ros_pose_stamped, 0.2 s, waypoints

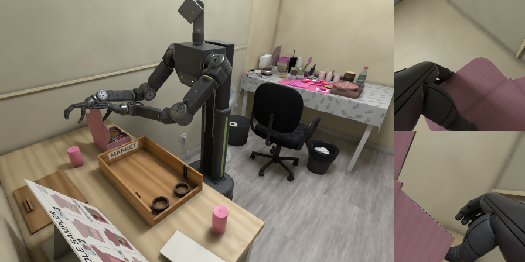R 730 -199 153, 58 34 -74, 79 -1 61, 46, tips 13 10 104, 17 69 105, 4 69 105, -10 70 102, -23 71 92. L 637 -65 210, 92 -2 -40, -40 1 -92, 81, tips 13 11 103, 18 -92 103, 4 -89 105, -10 -90 102, -23 -87 86. Base. Camera 812 999 682, -52 -69 -51, -80 60 1
right_pose: {position: {x: 0.7302, y: -0.1992, z: 0.1530}, orientation: {x: 0.623, y: 0.694, z: 0.343, w: 0.110}}
right_gripper: {position: 0.0464}
right_thumb: {thumb_x: 0.0127, thumb_y: 0.0100, thumb_z: 0.1044}
right_index: {index_x: 0.0174, index_y: 0.0687, index_z: 0.1054}
right_middle: {middle_x: 0.0037, middle_y: 0.0691, middle_z: 0.1051}
right_ring: {ring_x: -0.0102, ring_y: 0.0698, ring_z: 0.1023}
right_little: {little_x: -0.0232, little_y: 0.0712, little_z: 0.0915}
left_pose: {position: {x: 0.6368, y: -0.0648, z: 0.2103}, orientation: {x: -0.584, y: 0.599, z: -0.391, w: 0.384}}
left_gripper: {position: 0.0806}
left_thumb: {thumb_x: 0.0126, thumb_y: 0.0108, thumb_z: 0.1032}
left_index: {index_x: 0.0177, index_y: -0.0918, index_z: 0.1032}
left_middle: {middle_x: 0.0035, middle_y: -0.0894, middle_z: 0.1050}
left_ring: {ring_x: -0.0103, ring_y: -0.0897, ring_z: 0.1024}
left_little: {little_x: -0.0230, little_y: -0.0871, little_z: 0.0861}
base: {forward: 0.0000, left: 0.0000, turn_left: 0.000}

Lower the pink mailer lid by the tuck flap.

right_pose: {position: {x: 0.7304, y: -0.1992, z: 0.1529}, orientation: {x: 0.624, y: 0.694, z: 0.343, w: 0.109}}
right_thumb: {thumb_x: 0.0128, thumb_y: 0.0097, thumb_z: 0.1045}
right_index: {index_x: 0.0174, index_y: 0.0683, index_z: 0.1054}
right_middle: {middle_x: 0.0036, middle_y: 0.0689, middle_z: 0.1050}
right_ring: {ring_x: -0.0103, ring_y: 0.0696, ring_z: 0.1023}
right_little: {little_x: -0.0232, little_y: 0.0714, little_z: 0.0920}
left_pose: {position: {x: 0.6083, y: -0.0716, z: 0.1873}, orientation: {x: -0.553, y: 0.568, z: -0.436, w: 0.427}}
left_index: {index_x: 0.0181, index_y: -0.0891, index_z: 0.1039}
left_middle: {middle_x: 0.0034, middle_y: -0.0894, middle_z: 0.1050}
left_ring: {ring_x: -0.0105, ring_y: -0.0894, ring_z: 0.1022}
left_little: {little_x: -0.0238, little_y: -0.0879, little_z: 0.0858}
base: {forward: -0.0001, left: -0.0001, turn_left: 0.000}
